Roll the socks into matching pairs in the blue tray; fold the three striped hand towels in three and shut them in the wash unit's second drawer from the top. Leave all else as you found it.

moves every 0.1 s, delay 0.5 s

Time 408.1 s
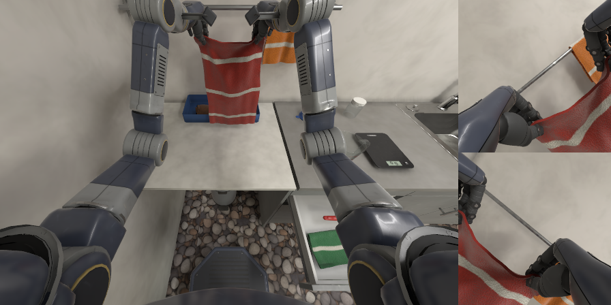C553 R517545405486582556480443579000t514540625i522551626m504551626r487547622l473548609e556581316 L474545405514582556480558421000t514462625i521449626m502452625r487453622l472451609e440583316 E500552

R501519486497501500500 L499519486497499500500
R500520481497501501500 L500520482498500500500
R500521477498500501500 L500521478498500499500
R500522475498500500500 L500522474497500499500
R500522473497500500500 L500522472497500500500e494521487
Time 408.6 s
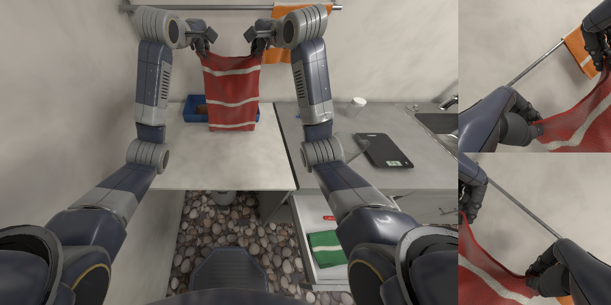C553 R517554402486584553479446581000t514540625i522551626m504551626r487547622l473548609e557586314 L474554402514584553480555419000t514462625i521449626m502452625r487453622l472451609e439588314 E500552

R500523471497500500500 L500523471497500500500
R500524470497500500500 L500524470497500500500
R500523469497500501500 L500524470497500500500
R500523469497501501500 L500523470497500500500
R500523471497501500500 L500523470497500500500
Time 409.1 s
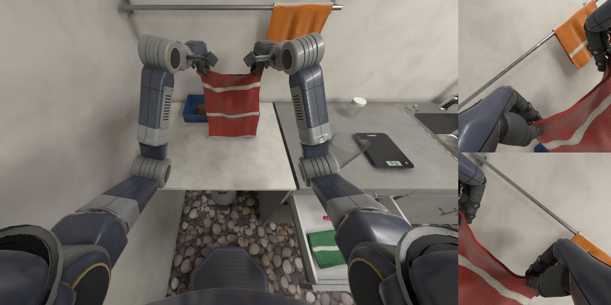C553 R517566392486586549481449584000t514540625i522551626m504551626r487547622l473548609e559598308 L474566392514586549481551416000t514462625i521449626m502452625r487453622l472451609e438600308 E500552

R500523472497500500500 L500523472497500499500
R499522474497500500500 L500523474497500499500
R500522475496500500500 L500522475496499500500
R500522475496500500500 L500521475496499500500
R500522475496500500500 L500522475496500500500
